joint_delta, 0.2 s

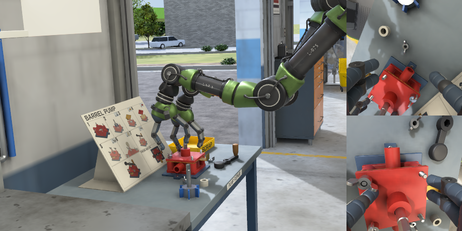R joints -10 23 81 -10 -79 -158, 617 -133 96, -23 5 -97, -95 20 23, 66, tips 0 -45 146, 12 39 146, -12 39 147. L joints -19 35 70 -13 -83 -150, 654 29 150, -23 -4 -97, 95 19 -24, 70, tips 0 44 146, 12 -43 147, -12 -43 147. Torso joints 731. Camera 406 1560 546, 15 -97 -19, -99 -15 -6

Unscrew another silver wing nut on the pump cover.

R531486519514496469495t500504500m500500500 L500501497499501501501t500500500i500500500m500500500
